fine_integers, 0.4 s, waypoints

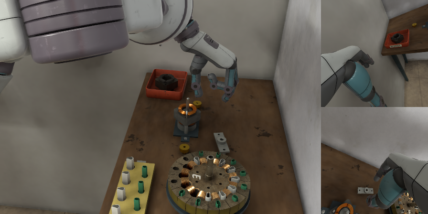R 856 -212 152, -1 -2 -100, 69 -72 0, 31, tips 21 21 153, 22 90 154, 8 54 93. L 642 263 138, 0 0 -100, -100 0 0, 119, tips 21 14 152, 30 -130 154, 6 -130 154. Base. Camera 377 -862 652, 37 74 -56, 89 -45 0
85619,-21151,15210,29068,11623,-276,3051,2138,2132,15343,2214,9010,15446,827,5435,9289,64231,26306,13800,22212,-22210,20,11900,2135,1351,15194,2992,-12959,15360,573,-13009,15449,0,0,0

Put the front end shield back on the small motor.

86656,-24328,11678,27128,15819,-85,2529,2171,2540,15339,2213,8776,15443,805,5442,9278,64331,26355,13727,22210,-22205,-2,11900,2134,1348,15195,2992,-12956,15361,573,-13007,15449,53,27,-1
